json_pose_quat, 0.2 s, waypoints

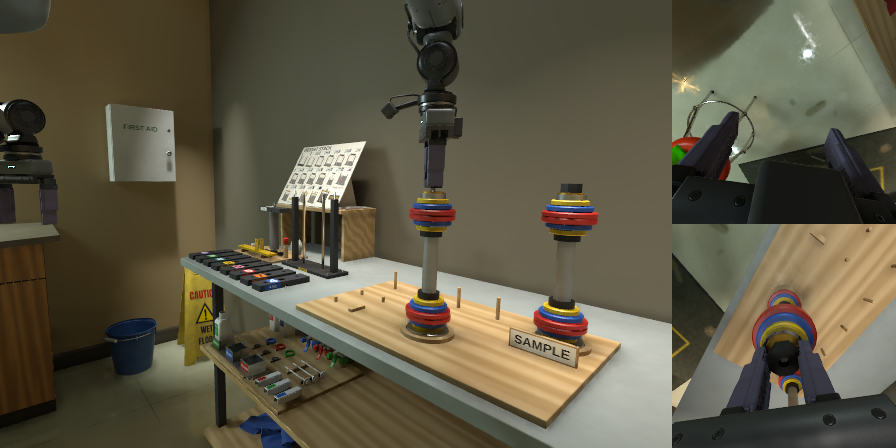R 328 -683 313, 0 0 -100, 100 6 0, 32. L 278 160 222, 0 0 -100, 0 -100 0, 94. Base. Camera -391 -611 309, 98 15 -12, 16 -99 1
{"right": {"position": [0.328, -0.683, 0.313], "rotation": [0.003, -0.687, -0.727, 0.000], "gripper": 0.032}, "left": {"position": [0.278, 0.160, 0.222], "rotation": [0.000, -1.000, 0.000, 0.000], "gripper": 0.094}, "base": [0.000, 0.000, 0.000]}

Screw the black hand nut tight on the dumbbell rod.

{"right": {"position": [0.328, -0.684, 0.313], "rotation": [0.003, -0.688, -0.726, 0.000], "gripper": 0.046}}
